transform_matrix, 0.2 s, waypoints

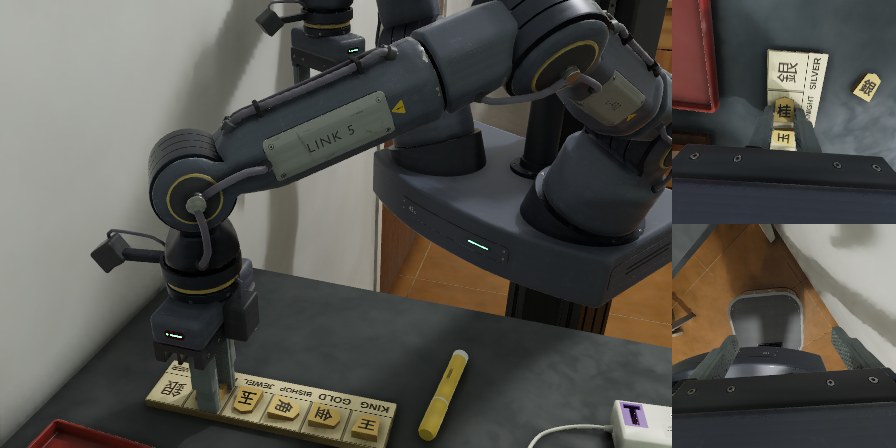R 299 -135 152, 0 0 -100, 0 -100 0, 110. L 634 126 22, 0 0 -100, -81 -58 0, 23. Camera 834 583 469, -53 -70 -48, -79 61 -1
right matrix: 1.000 0.000 -0.002 0.299 0.000 -1.000 0.000 -0.135 -0.002 0.000 -1.000 0.152; gripper: 0.110
left matrix: 0.580 -0.815 0.004 0.634 -0.815 -0.580 -0.002 0.126 0.004 -0.002 -1.000 0.022; gripper: 0.023

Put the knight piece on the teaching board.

right matrix: 1.000 0.000 -0.001 0.300 0.000 -1.000 0.000 -0.136 -0.001 0.000 -1.000 0.151
left matrix: 0.579 -0.815 -0.002 0.635 -0.815 -0.579 0.004 0.127 -0.004 -0.001 -1.000 0.023; gripper: 0.033
